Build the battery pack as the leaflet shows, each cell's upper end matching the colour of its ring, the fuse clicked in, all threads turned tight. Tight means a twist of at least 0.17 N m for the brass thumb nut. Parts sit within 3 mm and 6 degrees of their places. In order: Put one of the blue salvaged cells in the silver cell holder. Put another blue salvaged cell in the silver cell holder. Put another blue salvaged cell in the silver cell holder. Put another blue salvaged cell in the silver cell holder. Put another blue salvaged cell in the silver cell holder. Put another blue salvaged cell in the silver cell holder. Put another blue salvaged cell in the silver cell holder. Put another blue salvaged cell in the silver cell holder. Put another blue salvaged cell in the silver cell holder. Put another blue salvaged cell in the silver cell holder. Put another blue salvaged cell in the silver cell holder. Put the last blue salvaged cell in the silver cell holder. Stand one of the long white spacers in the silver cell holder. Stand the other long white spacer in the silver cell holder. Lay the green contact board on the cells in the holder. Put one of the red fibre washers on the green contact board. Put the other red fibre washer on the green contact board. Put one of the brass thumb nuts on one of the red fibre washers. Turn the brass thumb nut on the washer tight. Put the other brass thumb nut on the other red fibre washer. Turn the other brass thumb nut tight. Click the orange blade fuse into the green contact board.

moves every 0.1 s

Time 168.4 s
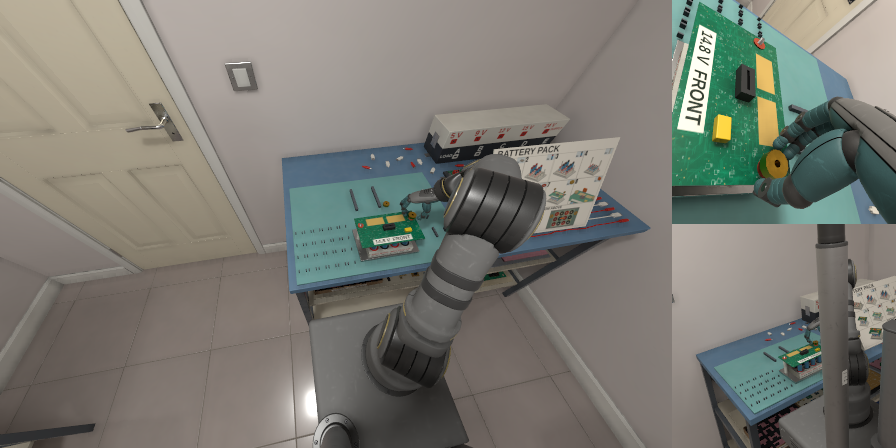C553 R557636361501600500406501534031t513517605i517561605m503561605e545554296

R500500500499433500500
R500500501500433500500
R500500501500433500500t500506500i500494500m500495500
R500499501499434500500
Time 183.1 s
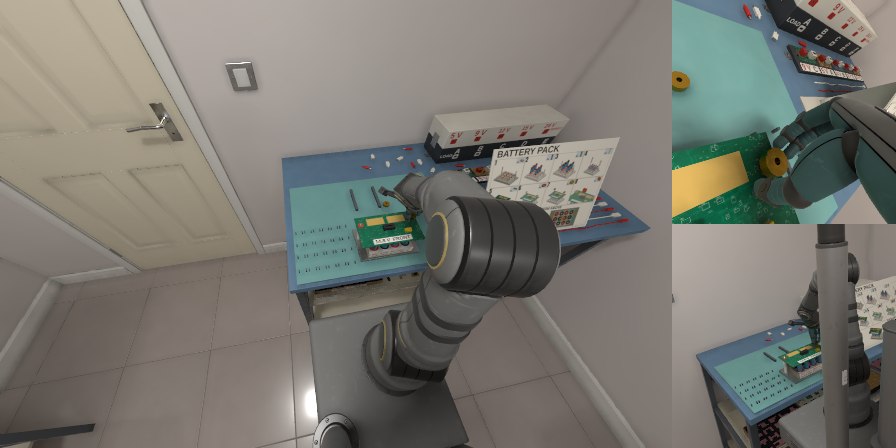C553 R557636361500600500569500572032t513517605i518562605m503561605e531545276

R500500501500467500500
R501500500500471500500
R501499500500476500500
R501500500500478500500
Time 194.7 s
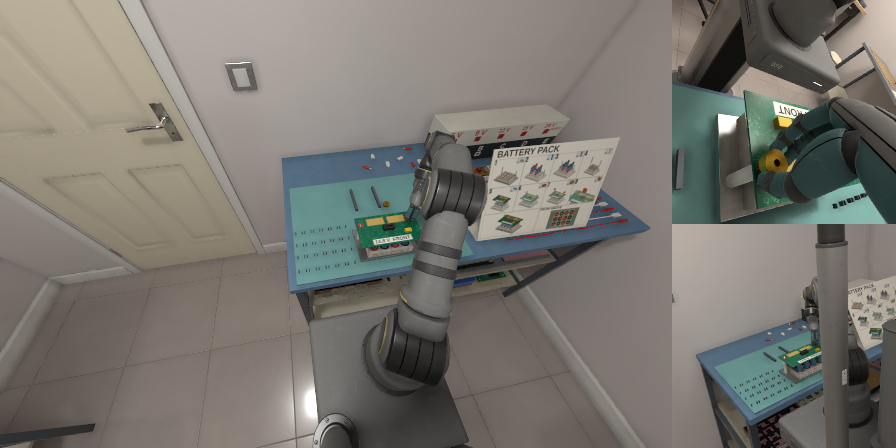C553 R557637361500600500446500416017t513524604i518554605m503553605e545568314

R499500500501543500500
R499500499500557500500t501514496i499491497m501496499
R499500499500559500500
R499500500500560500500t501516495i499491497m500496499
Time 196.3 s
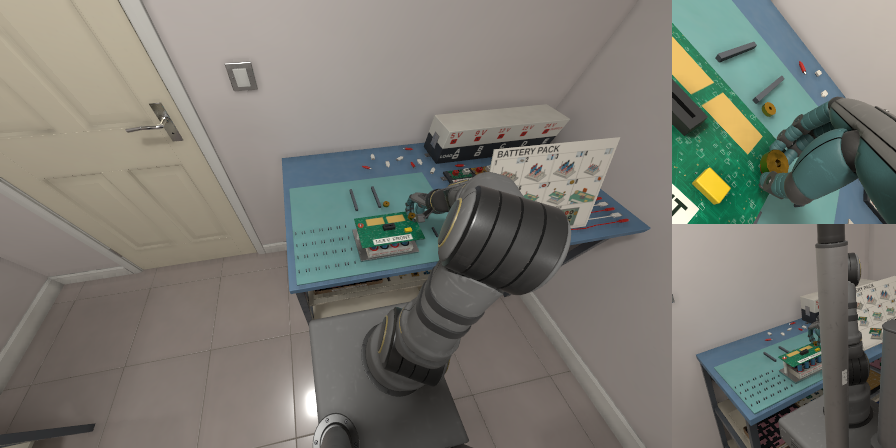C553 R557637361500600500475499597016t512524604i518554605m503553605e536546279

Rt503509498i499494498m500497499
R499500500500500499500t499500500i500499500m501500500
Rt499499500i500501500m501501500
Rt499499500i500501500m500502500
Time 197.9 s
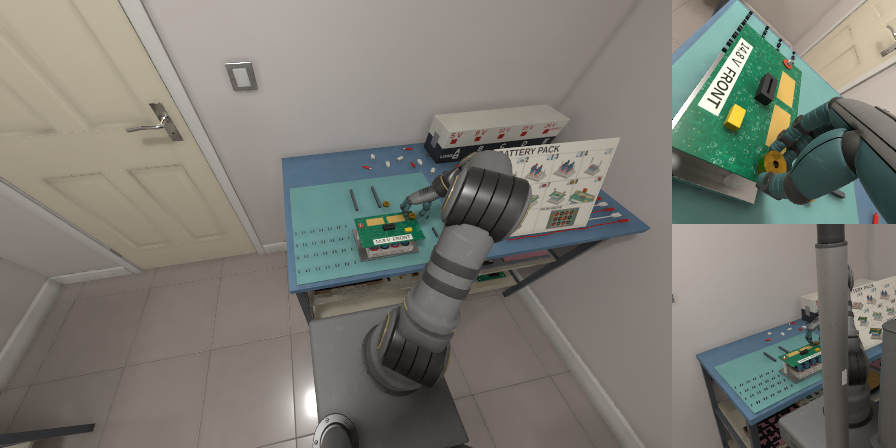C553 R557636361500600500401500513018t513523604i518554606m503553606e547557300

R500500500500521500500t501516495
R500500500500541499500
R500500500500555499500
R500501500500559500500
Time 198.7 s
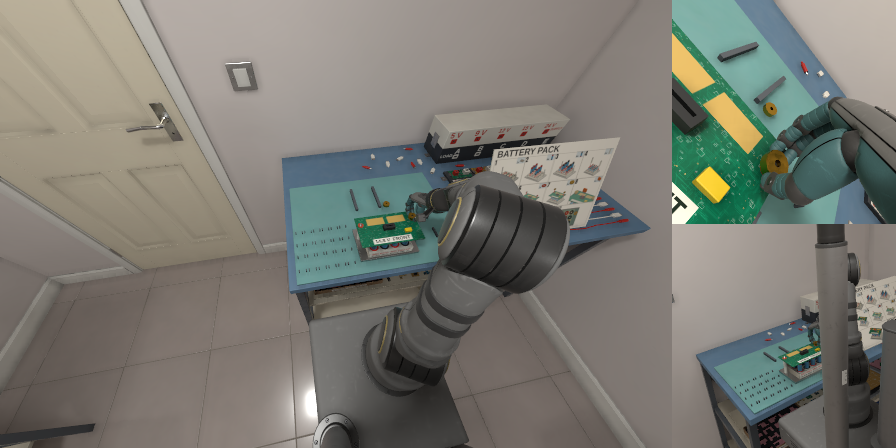C553 R557637361500600500481500598016t511525604i518555606m503553605e536546279

R500502499500540500500t506516495
R500501500500533499500i499486495
R500501500500525499500
R500501500500521500500
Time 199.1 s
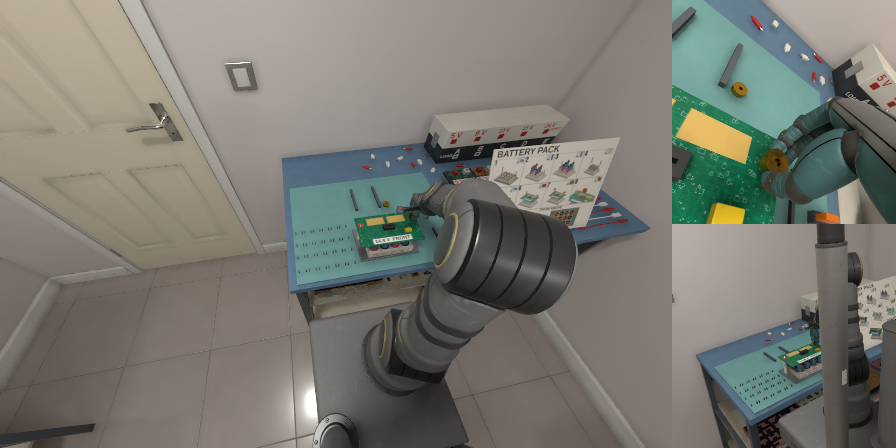C553 R557637361500600500522500598016t511525604i517555605m503553605e533545274

R499502500500519500500
R499502500499520500500
R499502500499521500500
R500502500499527500500t508515496m501493497
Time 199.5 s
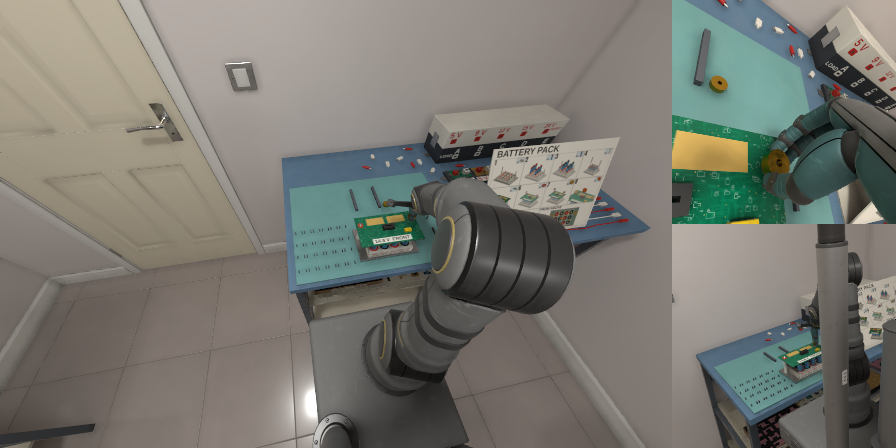C553 R556637361499600500547500588016t509526604i517555605m503554606e532545274

R501502500499532499500
R501501500499534498500
R501501500500525498500t510515495m500492497
hold
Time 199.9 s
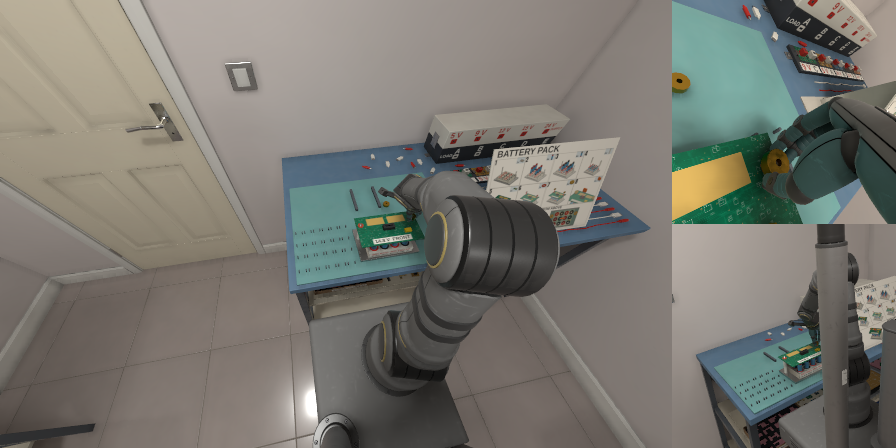C553 R557637361500600501575499566016t509525604i517554605m503554605e531545277

hold
hold
R500502500499520500500t511515495
R500502500499536500500
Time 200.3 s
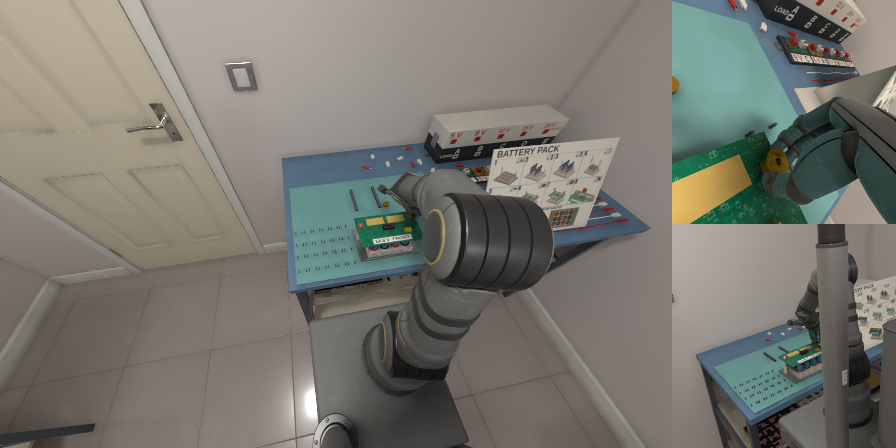C553 R557637361499600501580500560016t510525604i518555605m503553605e531546278

R499502500499533499500
hold
hold
hold
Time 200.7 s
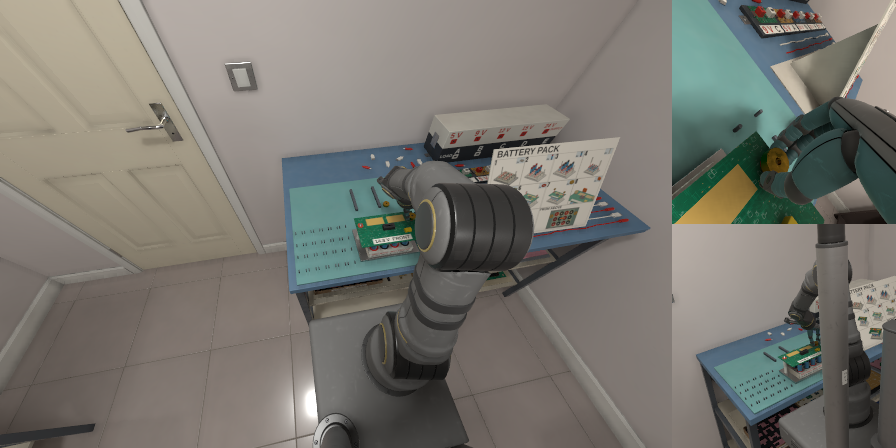C553 R557637361500600501594499535016t512525604i518555605m503553605e530547283

R499502500499520500500
R499503500499536500500
R498503501499533500500
hold
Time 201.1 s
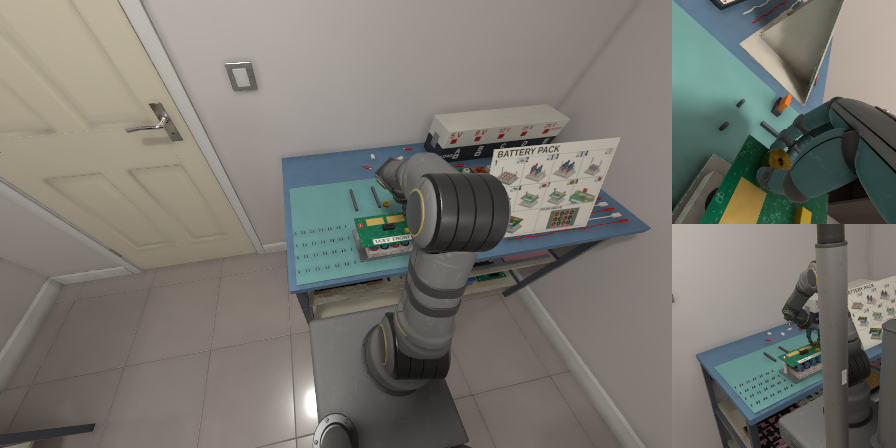C553 R557638361500600501600500503015t516526604i518554605m502553605e530549289

hold
Rt503514496
hold
Rt502507498i499493498m501496499
R499501498t501500500i500499500m500499500
Rt500499500i500501500m500501500
R500500499t500498500i500501500m500501500
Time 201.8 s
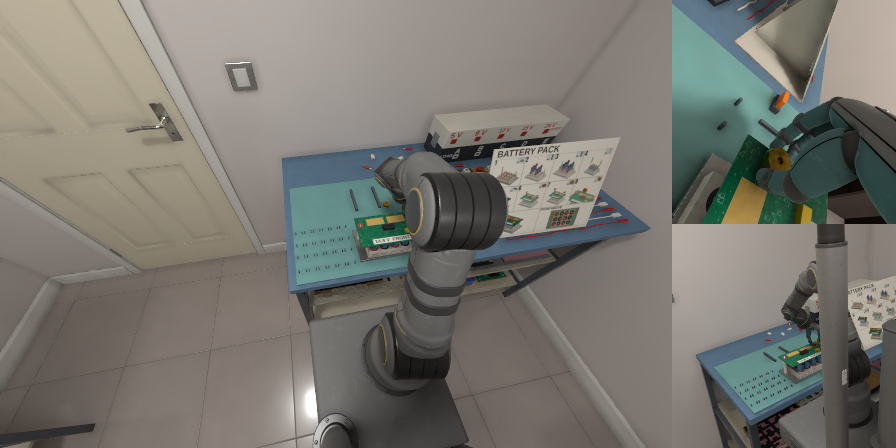C553 R556637361500600501600500501019t516524604i519558606m502555605e530549290

R500500499t500498500i499501500m500502500
Rt500497500i499501500m500503500
Rt499494500i499505499m500508499
R501500500499500500500t498494500i499505499m501508499
Rm501505500
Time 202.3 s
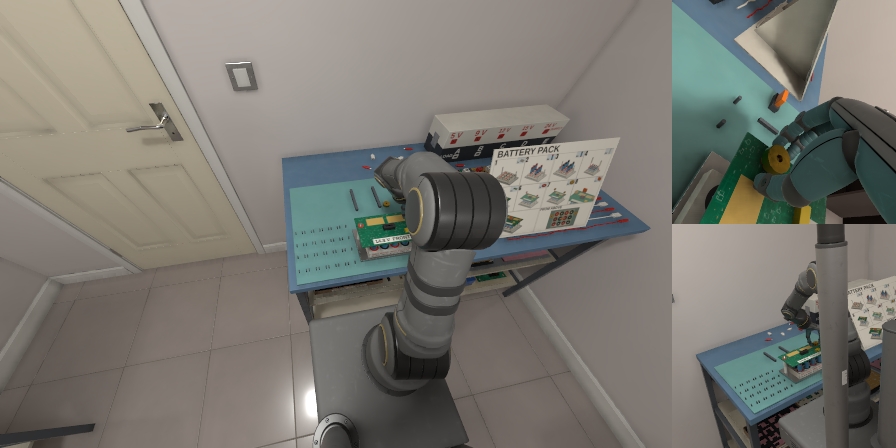C553 R556638361500600500600500501030t515519604i518562605m502562605e530549291

Ri500501500m501501500
Ri500499500
Rt499499500m500499500
R500499501t499504500i500496500m500496500
R500497501
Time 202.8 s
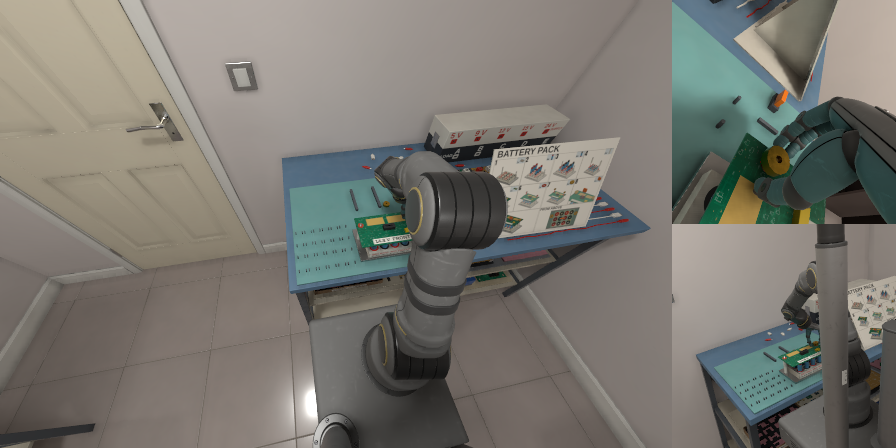C553 R557637361500600500600500501031t513518604i518562605m503562605e530549291

Ri500496500m500496500
Rt500503500i500496500m500496500
R500499500t500503500i500496500m500496500
Ri500501500m500496500
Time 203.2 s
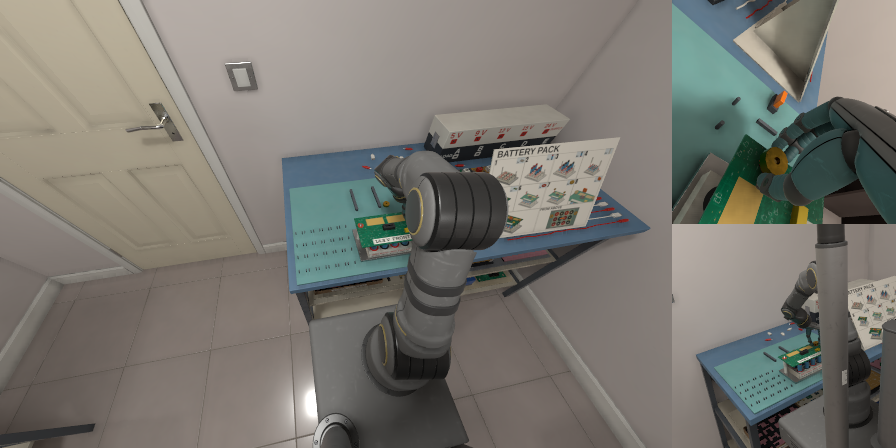C553 R557637361500600500600500501022t513523604i518558605m503556605e530549290

Rt500503500m500496500
Rt500503500m500496500
Rt500503500m500501500
R500500501500502500500t500503500
R500502501500512500500t500502500i500498500m500498500
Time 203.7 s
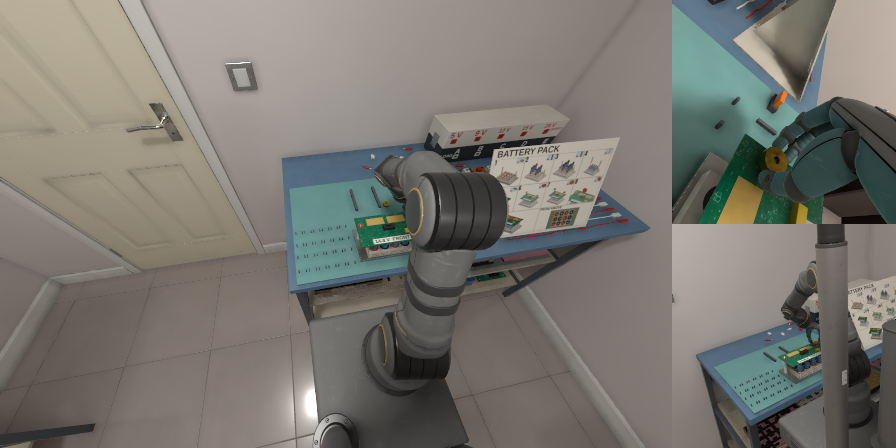C553 R556637361500600500600500500020t513525604i518560605m503556605e530549291

R500503501500521500500t500506498i500495499m500495499
R500503501500518500500
Rt501507498i500495499
R500501500t502509498i500495499m501496499
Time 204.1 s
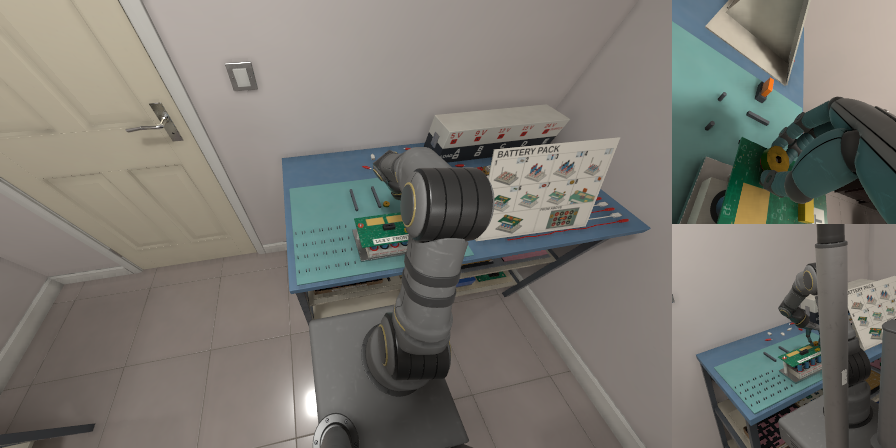C553 R556637361500600500598500480017t512526604i518558605m503554605e530551295

Rt503510497i499494499m501495498
Rt503512496i499493498m500494498
R501501501500511500500t503514495i499491497
R501501501500529500500
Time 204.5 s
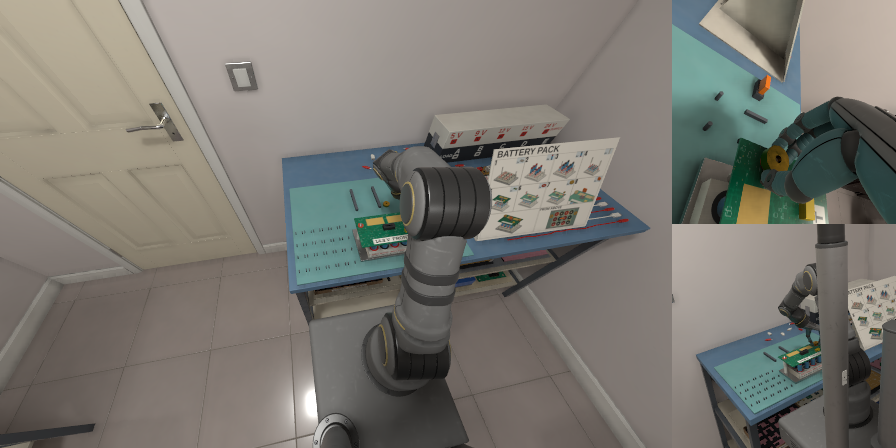C553 R557637361500600500596500472016t511527604i518557604m503554605e530552296

R501502501500535500500t504515495i500490497m501493497
R500502500500523500500i500491498
hold
R500501500t509515495
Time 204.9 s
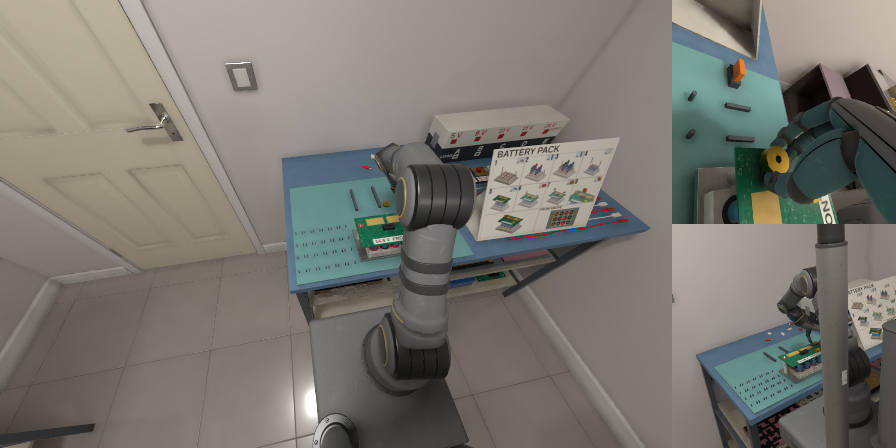C553 R557638361501600501585500448015t509527603i519556605m504554605e530555302

hold
hold
hold
Rt510515496i498491498
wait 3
R501501501500505500500t510518493i498488496m500492497
R501502501500510500500t511521491i498486495
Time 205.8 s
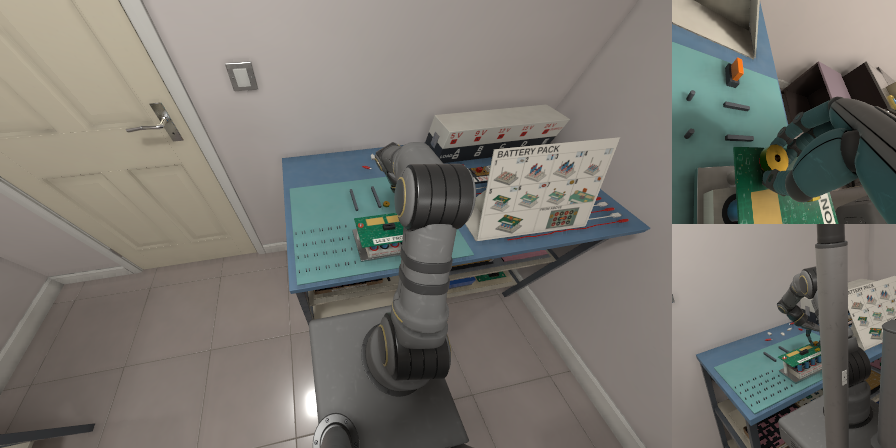C553 R556637361501600501584500445014t510528604i519557605m504552605e530555302

R501502501500514501500i498485495m500492497
R501502501500513501500
R502502501500509500500t512521491
R503501502i499484495m500497499
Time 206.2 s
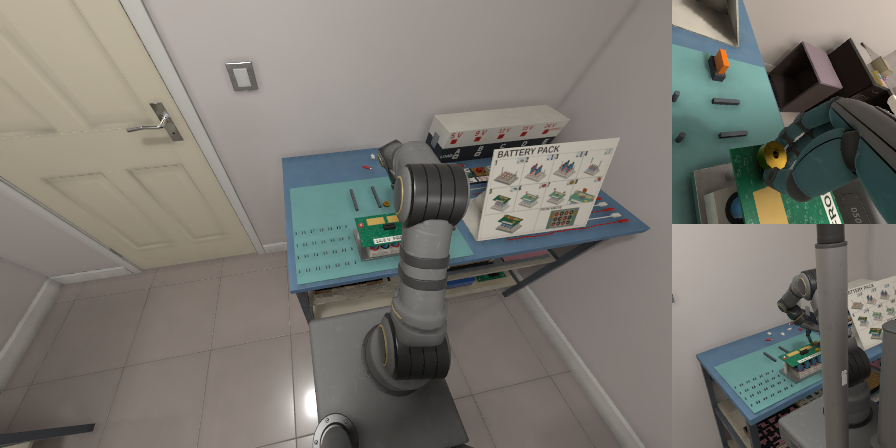C553 R556638361500600500575500434011t511529603i518557605m503549603e530557305

hold
hold
hold
hold
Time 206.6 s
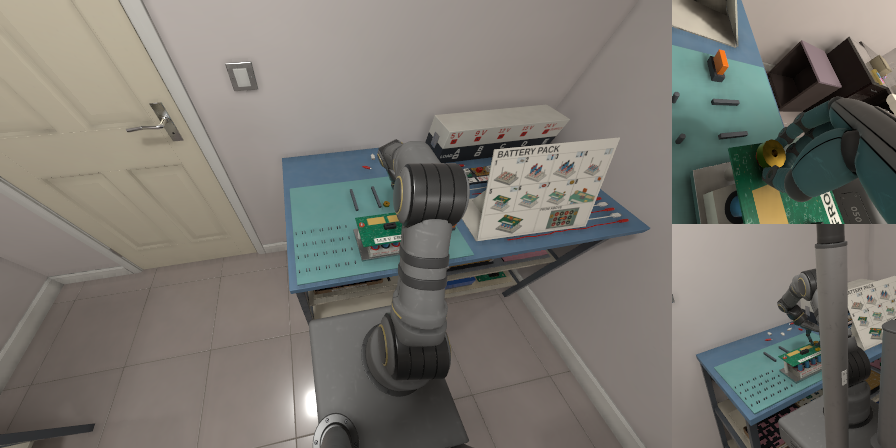C553 R556638361501600500575500434010t512530603i518557605m503547603e530558305

hold
Rt509519492i499483494m500501500
Rt509518492m500499499
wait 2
R501500501t505511496i499490497
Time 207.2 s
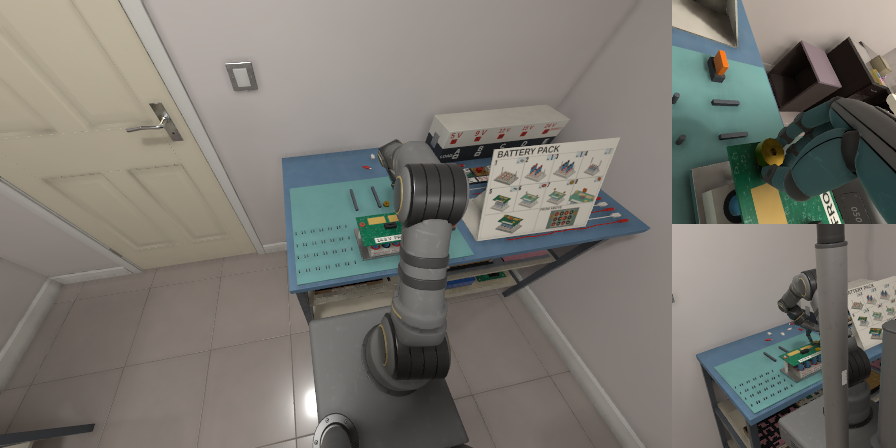C553 R556638361501600500575500434009t514530603i518557605m503546602e530558305

R501498501t501502500i500498500m500501501
R502497501t499499500i500501500m500502501
R503497502t500498500i500501500m500503501
R504496503t500498500i500501500m500503500
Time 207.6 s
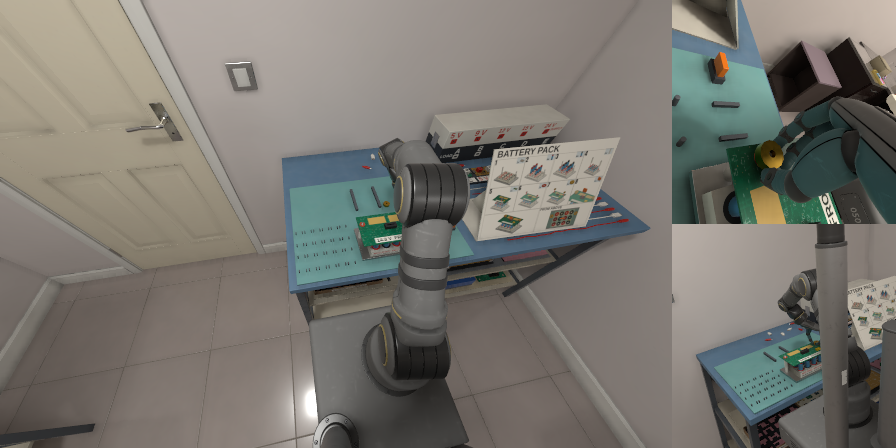C553 R557637361500600500575500434014t513527603i519560605m503548603e530558305

R504496503500497500500t501498500i500502500m500503500
R504495503500479500500t501492500i500507500m500511501
R502495502500457500500t501490500m500513501
R500495500500442500500t500491500i499503500m500513501
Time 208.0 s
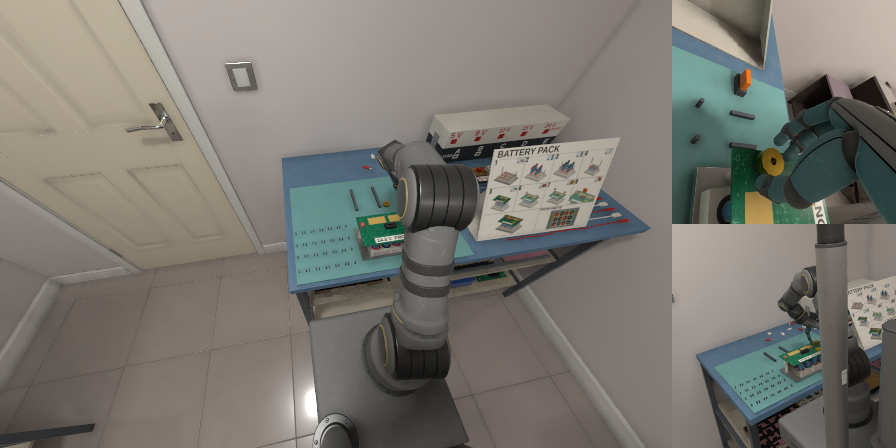C553 R558635362500600500593500463031t513519604i519566605m503560604e530555301

R500497499500438500500t500496501i499499500m500507501
R500498500500438500500i499497500m500501501
R500498500500439500500i500497500m500498501
R499498500500439500500t500501500
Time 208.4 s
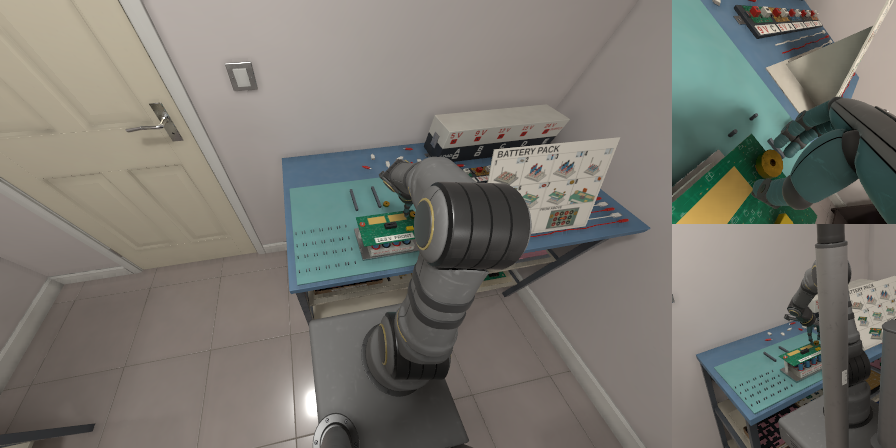C553 R558634362500600500591500542034t513516605i518563605m503563605e530547284

R500498500500441500500
R500498501500451500500
R501498501500464500500
R500499501500473500500
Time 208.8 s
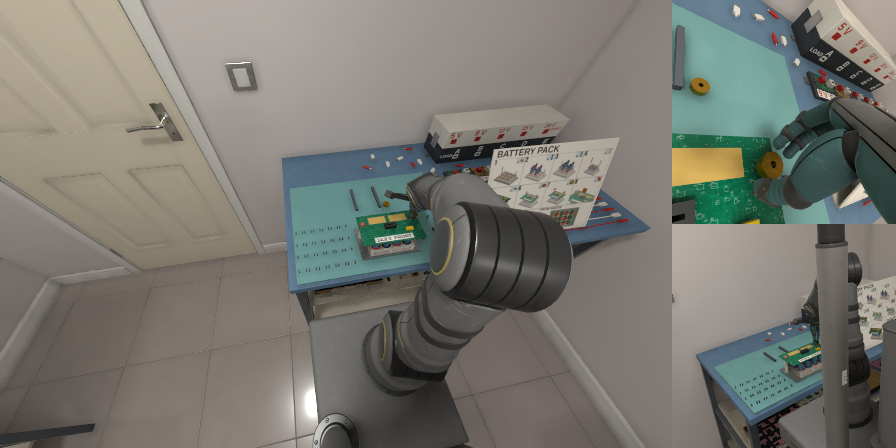C553 R558634362500600499552501585033t513517604i518562605m503562605e532545274

R500499501500476500500
R501499501500476500500
R501499500500475499500
R501499501500475500500
